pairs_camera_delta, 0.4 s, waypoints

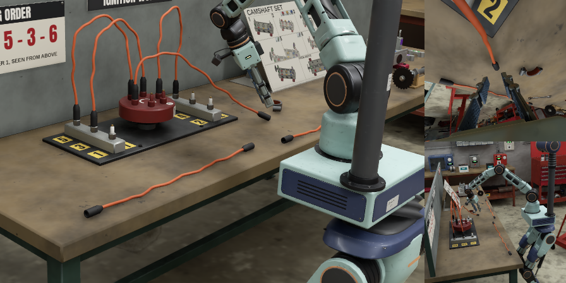R 157 -129 2058, 43 81 39, -18 -35 92, 36. Base. Camera 659, 5 -94 -35

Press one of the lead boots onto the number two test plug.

position x=-4 y=+4 z=+5 rotation rx=+0.2 ry=-0.5 rz=-1.3 | base forward=+0 left=+0 turn_left=+0.0
